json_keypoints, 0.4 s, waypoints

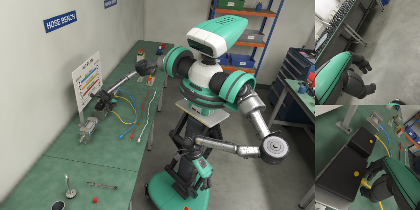R 298 -594 59, 1 1 -100, -76 -65 -1, 21, tips 15 28 124, 24 64 125, 6 64 125, -10 41 61, -21 39 58. L 311 299 173, 0 0 -100, 5 -100 0, 32, tips 15 -23 124, 24 -71 125, 6 -71 125, -10 -40 66, -22 -39 59. Base. Camera 869 597 992, -55 -62 -56, -77 63 6
{"right": {"points": [297.0, -595.7, 179.3, 313.4, -581.1, 59.6, 282.2, -607.5, 59.1], "thumb": [15.1, 28.3, 123.9], "index": [23.7, 64.1, 124.9], "middle": [6.2, 64.1, 125.0], "ring": [-9.6, 40.8, 61.4], "little": [-21.1, 39.2, 58.3]}, "left": {"points": [310.6, 298.6, 292.8, 312.2, 272.5, 172.8, 309.6, 324.8, 172.8], "thumb": [15.4, -23.4, 124.5], "index": [23.6, -70.8, 125.1], "middle": [6.4, -70.6, 125.1], "ring": [-9.8, -40.3, 65.8], "little": [-21.5, -38.9, 59.4]}, "base": [0.0, 0.0, 0.000]}

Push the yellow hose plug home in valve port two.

{"right": {"points": [300.0, -596.3, 180.0, 313.1, -583.6, 60.4, 288.9, -604.1, 59.7], "thumb": [15.1, 32.3, 123.9], "index": [23.7, 59.1, 124.9], "middle": [6.2, 58.3, 125.0], "ring": [-9.7, 39.8, 66.0], "little": [-20.8, 39.5, 58.5]}, "left": {"points": [310.6, 298.6, 292.8, 312.1, 272.6, 172.8, 309.5, 324.8, 172.8], "thumb": [15.3, -23.0, 124.3], "index": [23.6, -70.8, 125.0], "middle": [6.3, -71.4, 124.9], "ring": [-9.8, -40.3, 65.9], "little": [-20.9, -38.7, 59.1]}, "base": [0.2, -0.2, 0.000]}
